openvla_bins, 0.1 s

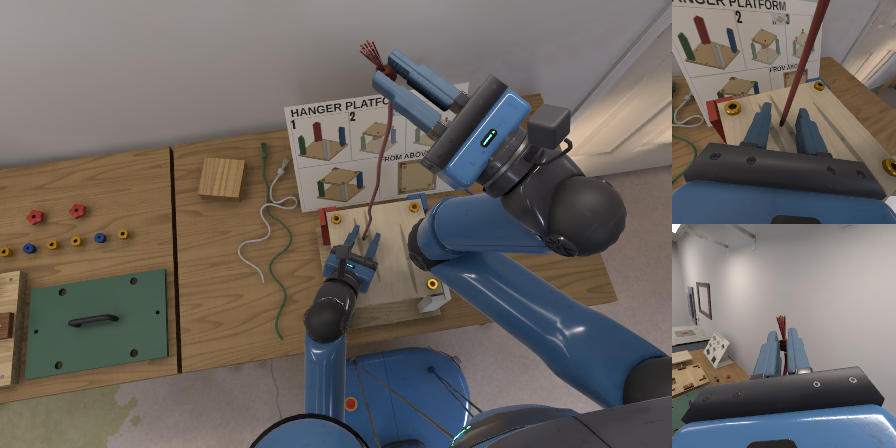R 54 -144 422, -79 -61 4, 61 -79 -6, 14. L 62 27 922, 36 -65 67, 92 36 -14, 36. Base. Camera 1940, -1 -33 -94

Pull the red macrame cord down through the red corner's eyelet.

128 128 128 128 128 128 30 128 128 128 128 128 128 97 128 128 128
